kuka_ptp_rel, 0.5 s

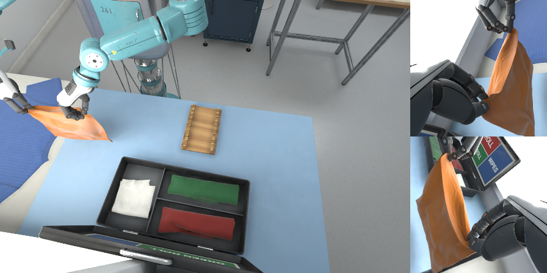R joints 71 45 -60 93 75 -63 -1, 563 -188 1089, 5 4 -100, 74 67 7, 0, tips 15 44 122, 22 51 124, 4 54 124. L joints 103 23 -104 85 85 -41 22, 563 10 1101, 5 -5 -100, -69 72 -7, 0, tips 15 -44 122, 22 -56 125, 4 -55 124. Torso joints 391. Base. Camera 894 441 1683, -46 -4 -89, -14 99 3

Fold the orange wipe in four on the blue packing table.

R: PTP_REL {A1 -3.92, A2 3.47, A3 -0.39, A4 6.61, A5 -2.57, A6 2.40, A7 3.49}
L: PTP_REL {A1 0.26, A2 1.85, A3 -3.47, A4 7.30, A5 -7.37, A6 2.49, A7 9.28}
